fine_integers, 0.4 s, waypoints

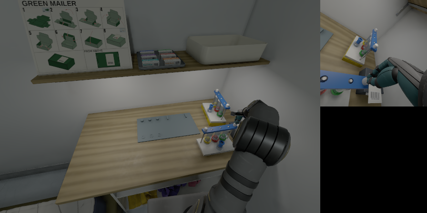R 469 -346 181, 0 0 -100, 87 -50 0, 0, tips 13 34 105, 18 43 106, 4 42 105. Base. Camera 24 149 710, 76 -8 -64, -10 -99 0
46909,-34581,18088,-27193,-15732,58,0,1294,3441,10461,1805,4311,10564,362,4178,10529,0,0,0

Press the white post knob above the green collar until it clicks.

46863,-34547,16910,-27192,-15726,52,0,1294,3741,10260,1705,3911,10364,362,3978,10429,11,-25,0
